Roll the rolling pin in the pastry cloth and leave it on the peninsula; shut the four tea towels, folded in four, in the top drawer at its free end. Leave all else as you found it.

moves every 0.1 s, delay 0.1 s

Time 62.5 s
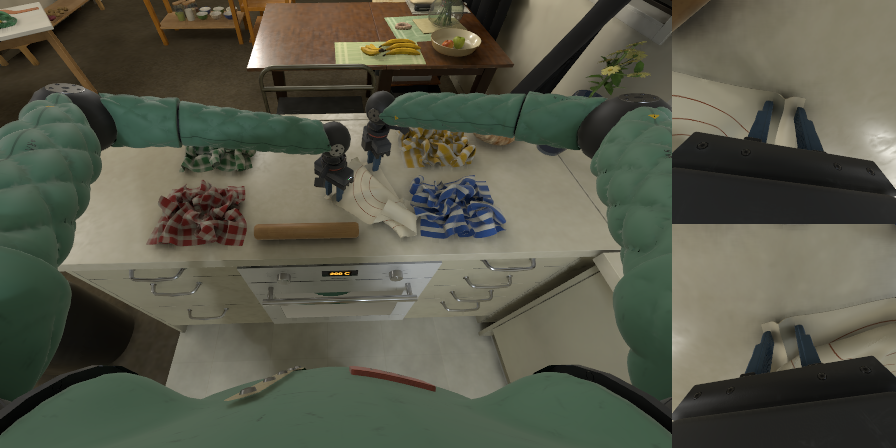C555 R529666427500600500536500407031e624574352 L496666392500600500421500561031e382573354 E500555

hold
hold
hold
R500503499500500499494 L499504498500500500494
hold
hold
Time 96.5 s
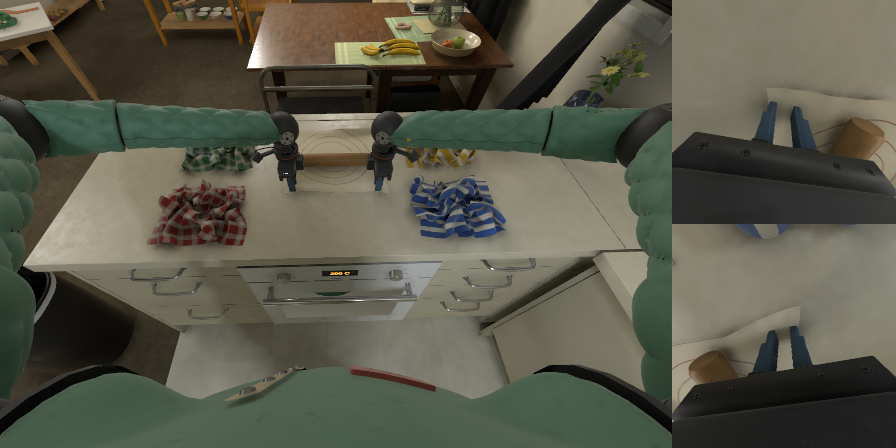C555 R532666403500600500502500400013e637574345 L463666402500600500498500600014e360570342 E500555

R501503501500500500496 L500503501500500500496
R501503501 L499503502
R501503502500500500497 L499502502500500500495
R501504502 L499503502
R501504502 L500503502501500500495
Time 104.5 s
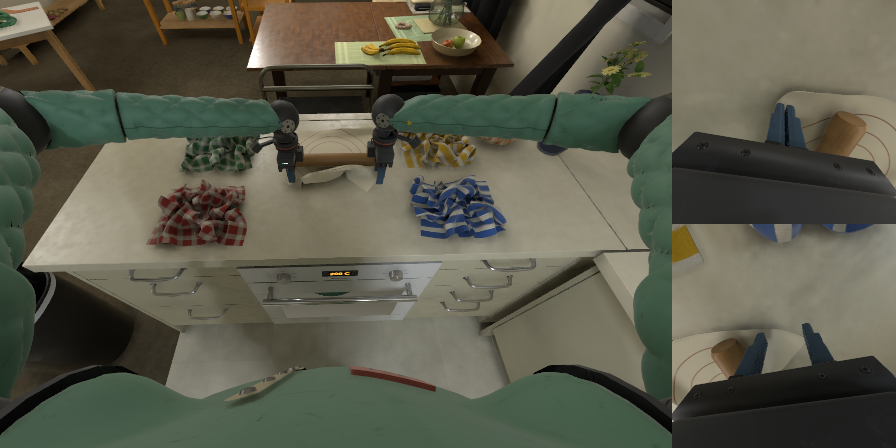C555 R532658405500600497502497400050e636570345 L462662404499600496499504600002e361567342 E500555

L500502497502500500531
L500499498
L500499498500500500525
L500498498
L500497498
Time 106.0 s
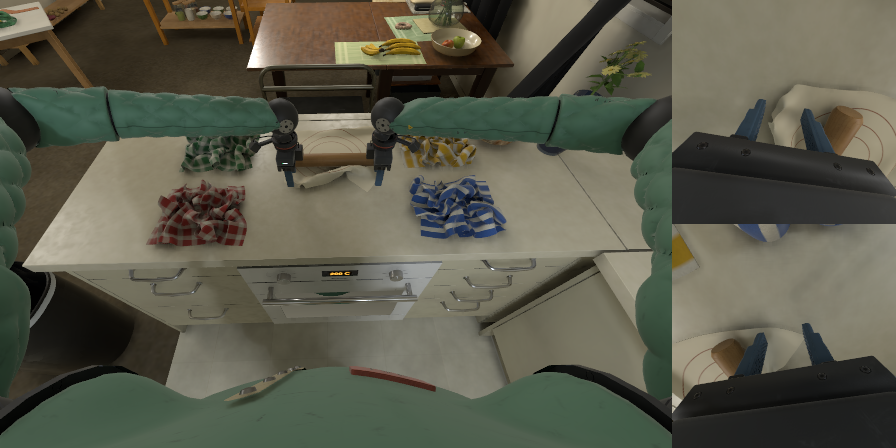C555 R530657405500600500493500400050e637570345 L462658403499600500499500600050e359565342 E500555

R492498501500515500500e491501506 L500499501
R491498501500516500500e491502506 L501500500500500499500
R491498501500516500500 L501499500
R491498502500516500500 L500499500
R492498501501515500500 L500499501
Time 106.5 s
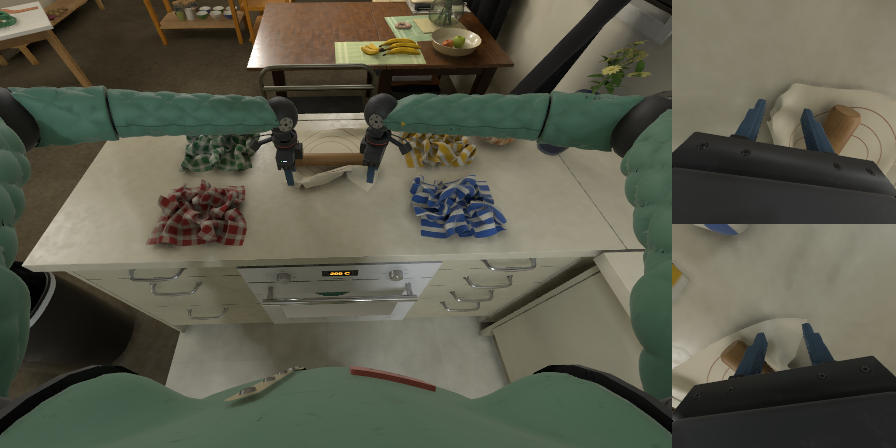C555 R526656406500600499463500407050e632570348 L463657404500600500499500600050e359565342 E500555

R493499501501514500500
R495504501500509500500 L500505500
R498511500 L500509499
R500515499 L500512499
R500514499 L501512499
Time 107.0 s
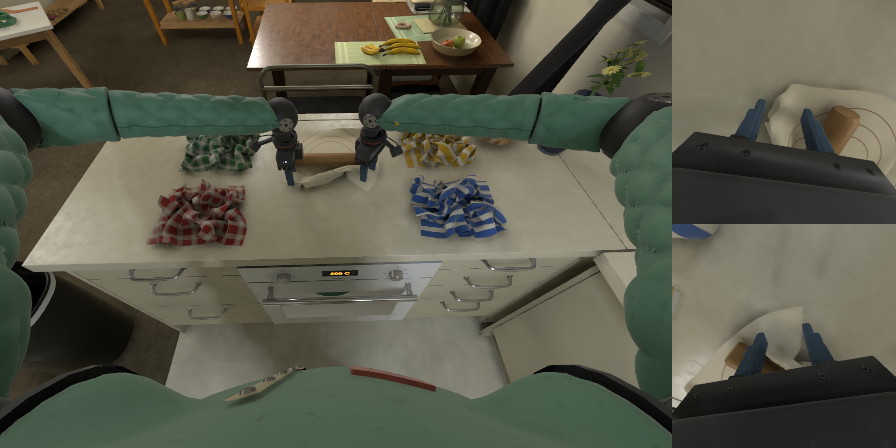C555 R523657407500600500448500415050e631572349 L463658405500600500499500600050e360566342 E500555

R500513499 L500512499
R500513498 L500511499
R500509498 L500508499
hold
hold
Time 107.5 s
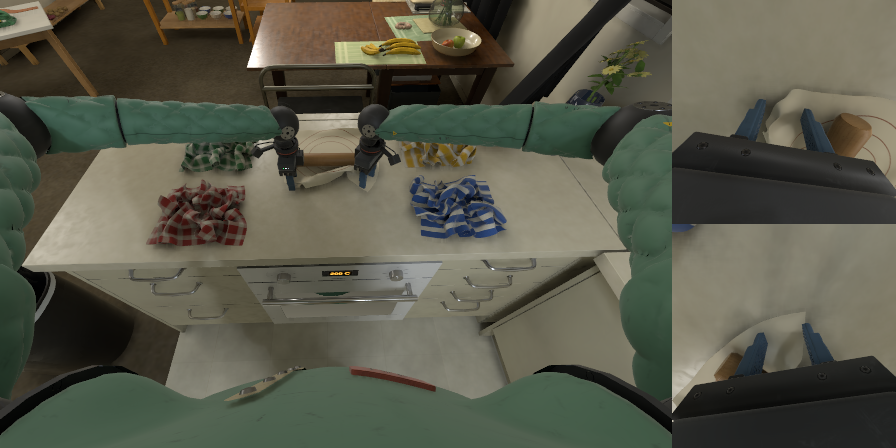C555 R523664407500600500448500414050e630576348 L463664405500600500499500600050e361569342 E500555

hold
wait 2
R501502500 L500501499
R501503499 L500502499
R500504499 L500503499
R500503499 L500504499
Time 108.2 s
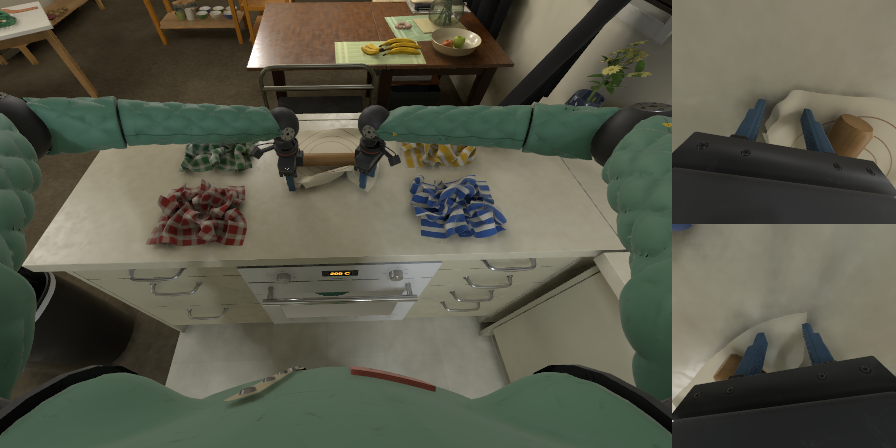C555 R523665407500600500448500414050e630576348 L463665405500600500499500600050e361569342 E500555

R500503499 L500504499
R500504499 L501503499
R500504499 L501504498
R500504499500500500493 L500503499500500500496
hold
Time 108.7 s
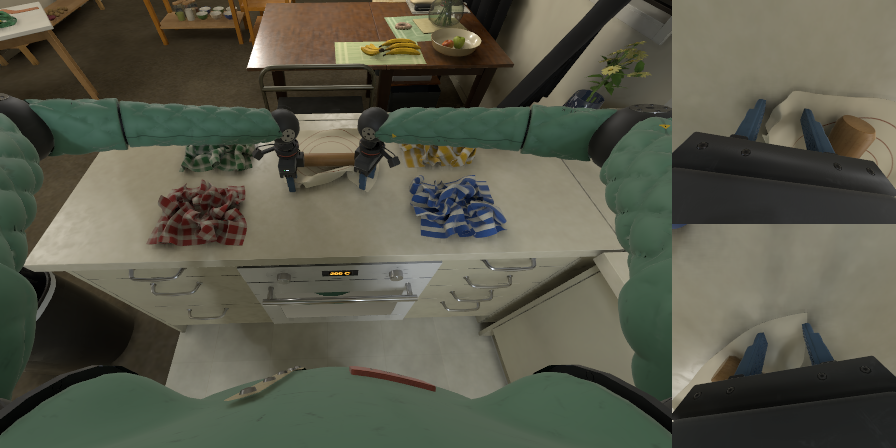C555 R523666407500600500448500414050e629577349 L463665405500600500498500600050e361570342 E500555

R500504499500500500490 L500503500499500500489
R501504499500500500494 L500503500
R501504499500500500490 L500503500499500500493
R501503499 L500503501
R500503498500500500494 L500503500500500500494
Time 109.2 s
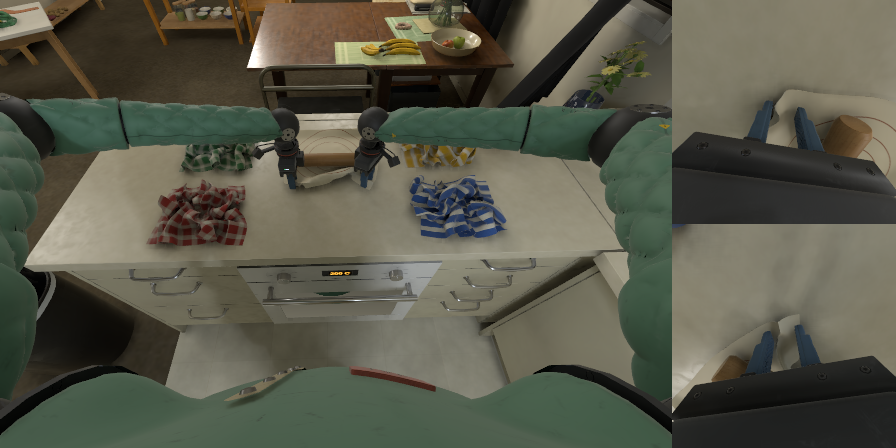C555 R523666407500600500448500414031e629577349 L462665406500600500498500600032e361570343 E500555

L500503501
R500503498500500500494 L500503500499500500493
L501503501
R501503499500500500493 L501503500500500500494
L500503500
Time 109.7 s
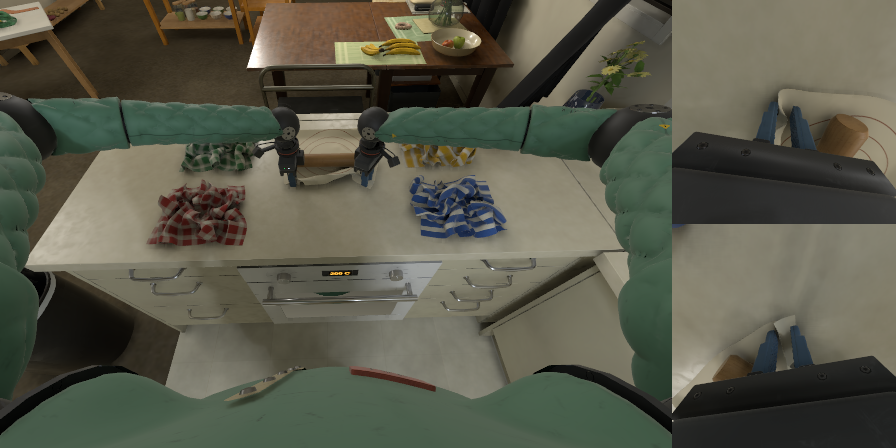C555 R523666407500600500448500414013e629577349 L463665407500600500498500600014e362570343 E500555

R501503498500500500493 L500503500500500500493
R500503498500500500493 L500503501499500500493
L500504502499500500495
R500504499 L500504501500500500495
L500504500500500500495
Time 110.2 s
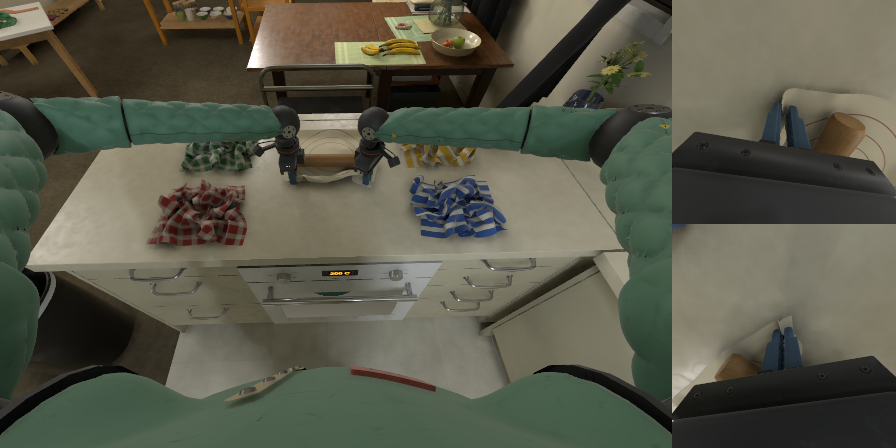C555 R523666407500600500448500414004e629577349 L463665408500600500498500600010e362570343 E500555

L500503499
R500503498
hold
hold
R502493500497496500500 L498495499497501499500
R504483502494491500500 L497486501494501499500
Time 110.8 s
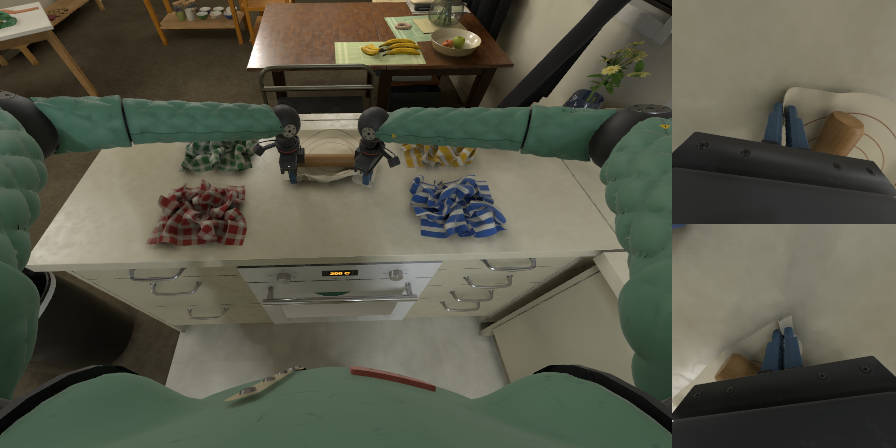C555 R523665407500600500449500414004e629577349 L463664408500600499498501600007e362570343 E500555

R504478505493489501495 L497482503493500500500
R504480506493489501500 L499482505493500500500
R504483508493489501500 L500483507493500500500
R504485509493489501500 L500485508493500500500
R504488511493489502500 L499488510493500500500e512495508
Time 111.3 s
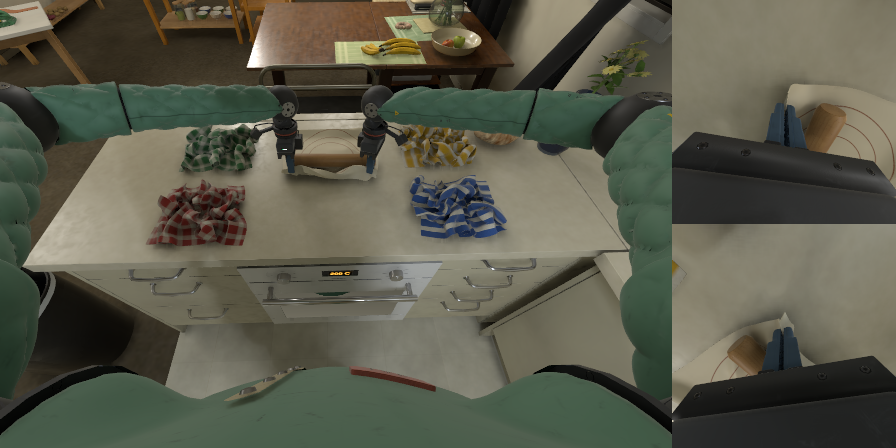C555 R525656411500599487467488407003e628572350 L462655411501599487499513599003e364567344 E500555

R503490512493489502500 L499490511494500500500
R503492512494489502500 L499491511494500500500
R504494512494490502500 L499494511493500500500
R504495512493490502500 L499496512493500500500
R504497512493489503500 L500497512493500500500
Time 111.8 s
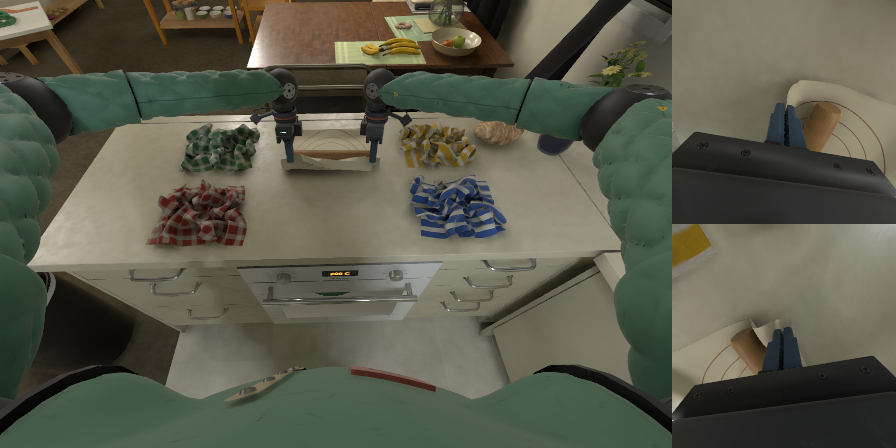C555 R527651418500596474487474404003e622571353 L461651418501596474499527596003e371566349 E500555

R504499512494489503500 L499499511494500500500
R504501510494491503500 L499500509494500501500
R502500505496494502500
R501500501
R501500499
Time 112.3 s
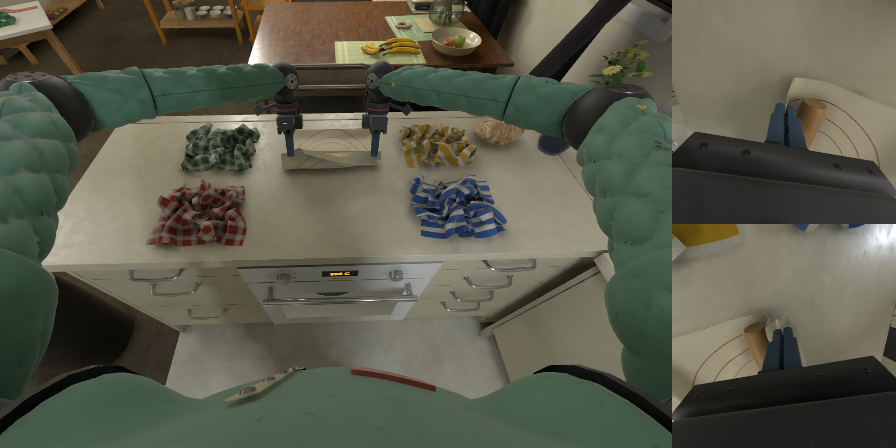C555 R529650422500594465501465406003e618572355 L461650421501594466499534594003e376567351 E500555

L500500499
hold
hold
L500501499
R501501499 L500501499
hold
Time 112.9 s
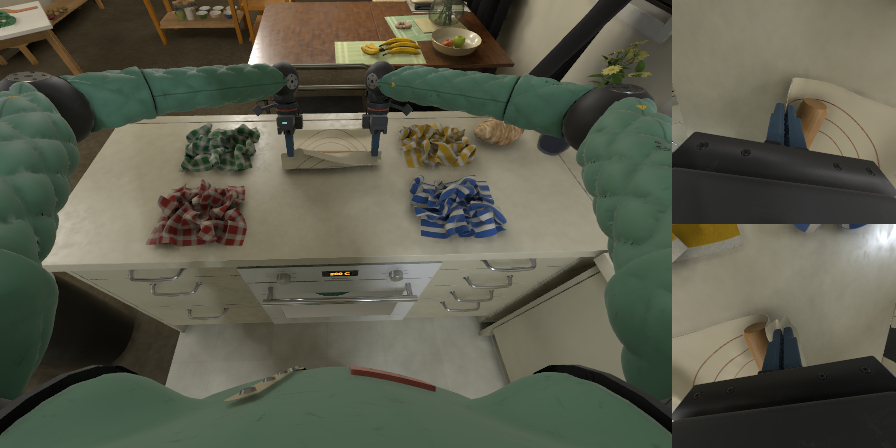C555 R529651423500594466501466406003e617572355 L461650422501594466499534594003e376567351 E500555

hold
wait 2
R499500504496500500500 L500501504496500500500
R499500510492499500500 L499501509492500500500
R498501513491499500500 L499501512490500500500
R498502512491499499500 L499502512491500500500e529506512
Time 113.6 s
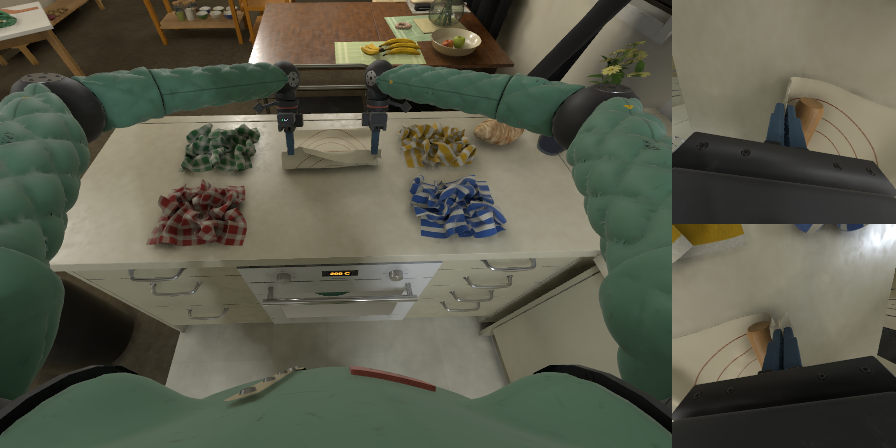C555 R528651426500590457502457410003e611573358 L461651425501590457499543590003e382569354 E500555

R499501511493500499500 L499502511493500500500e528506511
R500501510495500499500 L499501511495500500500e526507509
R500501510496500500500 L500502510496500500500e526507509
R500502510496500500500 L501502510496500500500
R500502511496500500500 L500502511496500501500
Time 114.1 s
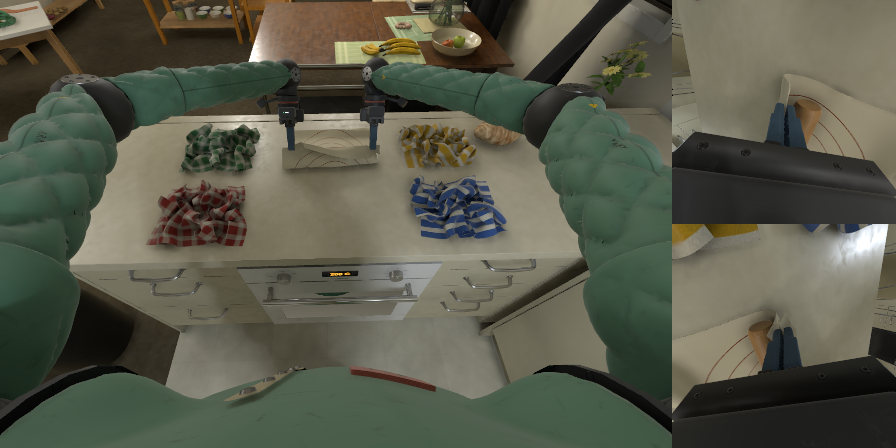C555 R528652432501586449501449414003e602575361 L460652431501586449499551586003e390570357 E500555

R500502511496500500500 L500502511496500500500
R500503510497500500500 L500502510497500500500
R500503510497500500510 L500502510497500500506
R500502506498500500507 L500502506
R500502503499500500514 L500502503499501500509
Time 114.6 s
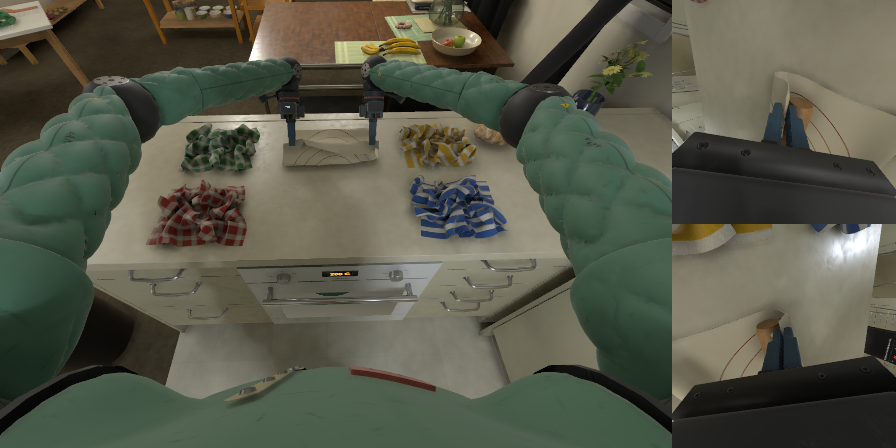C555 R528652438501582443501443418008e592576363 L460652437502582443499557582008e400573360 E500555

R500503501 L500502501
R500503501500499499512 L500504500500500500508
R501503501 L500504501
R500504501500500500500 L500505501
R500504506501500500500 L500506505501500500500
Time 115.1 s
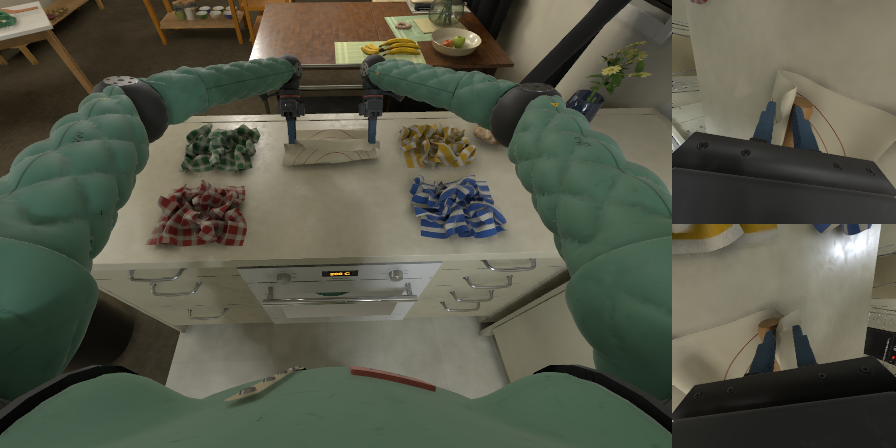C555 R528653440501582443502443418025e588577365 L460652439502582443499557582024e403573361 E500555

R500504510503500500500 L500506510502500501500
R500503513503500500500 L500506512503500501500
R500502514503500500500 L500505513503500500500
R499501514503500500500 L500503513504500500500
R500501513504500500500 L500501513504500500500
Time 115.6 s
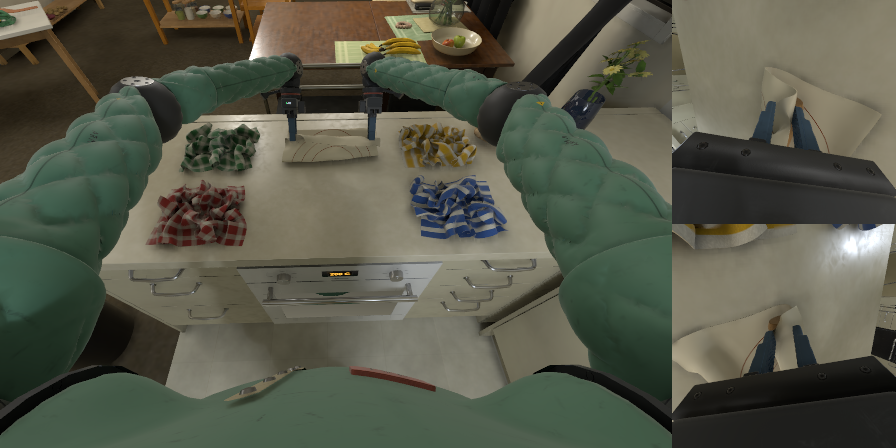C555 R528654447501584446502446416025e580577365 L460654446501584446499554584024e411574362 E500555

R501501513504500500500 L500500514503500500500
R500500512504500499508 L500500513504500500509e530501505
R500492507507500499500 L500492507507500500500e505492502
R501482501511500500516 L499481501511500500512e479483499
R501475496512500500500 L500475496512500500500
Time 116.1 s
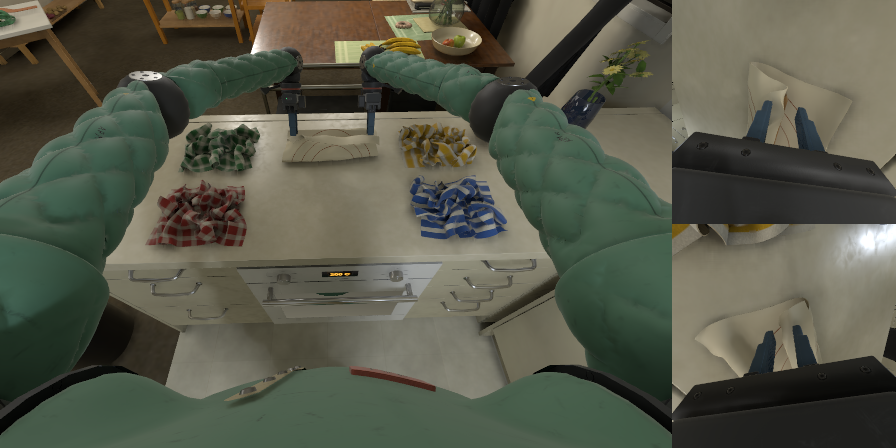C555 R528651452501590456501456410042e583573365 L460651451501590455499545590042e409570362 E500555

R500474495512500500509 L500474495512500500508
R500475496512500501500 L500475496512500500500
R501477497511500501500 L500477498511500500500
R500485498507500500500 L500486498507500500500
L500496498
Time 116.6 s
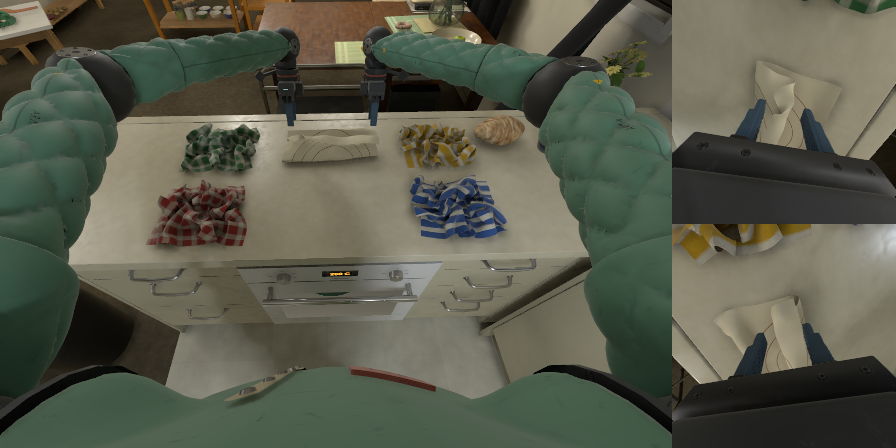C555 R528639452501596473502473404051e598565364 L460639451500596473499527596050e395561360 E500555

hold
hold
hold
L500499498
R500499497 L500498498
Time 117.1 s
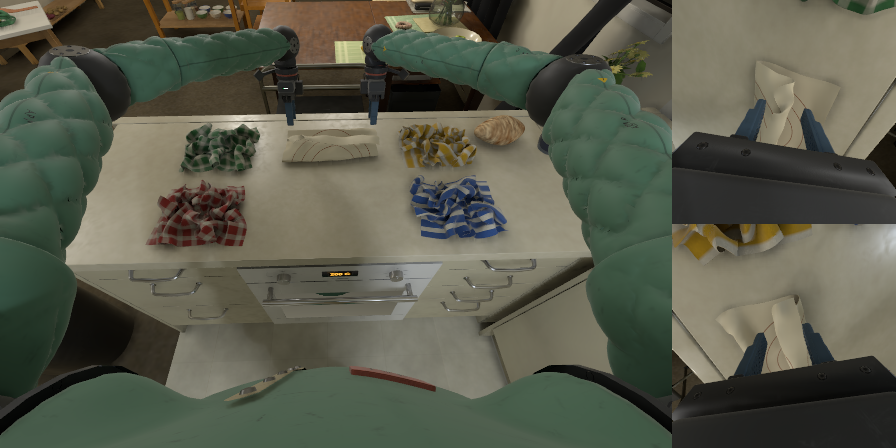C555 R528639452501597474502474403051e599564363 L460639450500596474499526596050e393561359 E500555

R500498497 L500498497
hold
hold
hold
R497505493507499501503 L504504492508499500503e491499497
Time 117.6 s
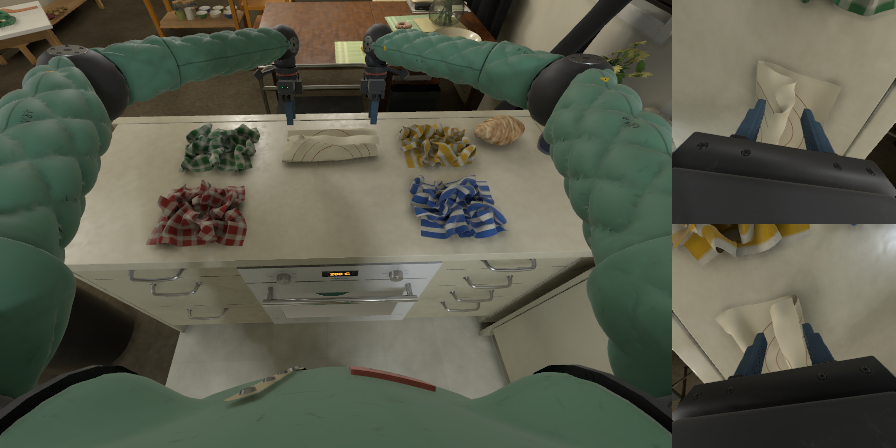C555 R528639451501597474502474403051e599564363 L460639450501596474499526596050e393560359 E500555

R494509487515499501506e523498492 L507509484515498501506e477496492
R493511483518498501500 L508510479518498501500e474496490
R492508484519498501503 L510509480518498500504
R492512485518498501500 L509511481518498500500
R492511486517498501503 L509512482517498500503
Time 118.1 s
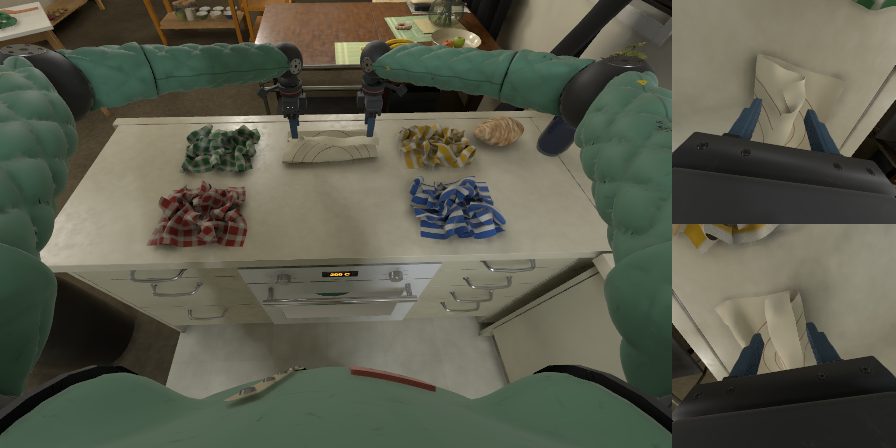C555 R524644445500600501505501400060e612563359 L464644443499600500495500600060e380558355 E500555

R492511486517498501500 L509510483517498501500
R492510485518498501503 L509510481518498501503e488498494
R493509484518498501500 L509509480518497500500
R492508485516498502500 L509508481516498500500
R494509492511499501500 L505509490510499500500
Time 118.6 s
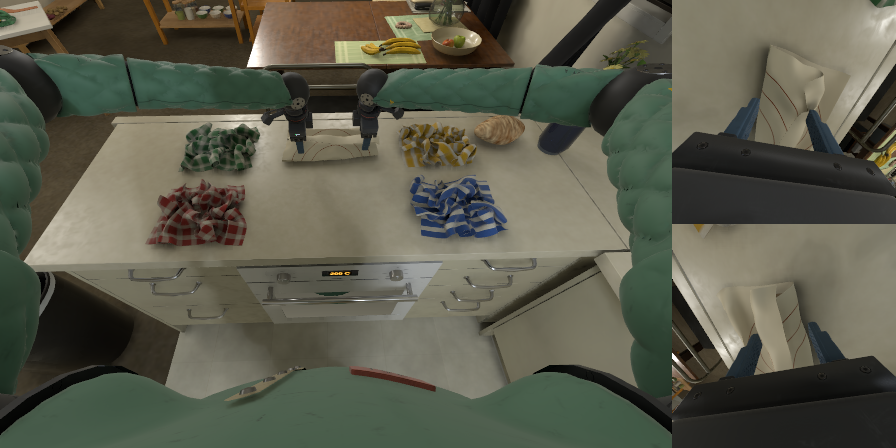C555 R520648438497595532508532406066e623563354 L469648434497595532491468594066e371556350 E500555

R498513499 L501512499504500500500
R500514504 L499514505
R500513505 L500513505
R499512504 L500512504
R499511503 L500511503
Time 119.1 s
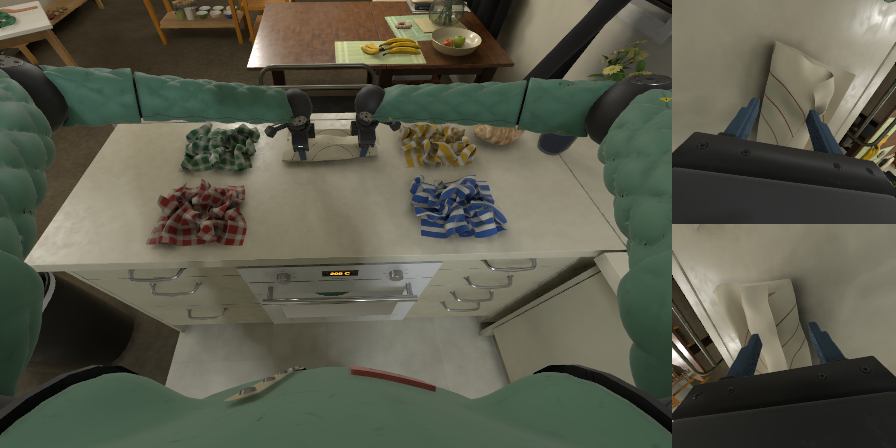C555 R519655439497593537508538408066e623568353 L469655434497593537491463592066e371561349 E500555

R500511503 L499511503
R500512503e492505503 L500512503
R500513504 L500513503
R500512504 L500516503
R500510502 L499517501
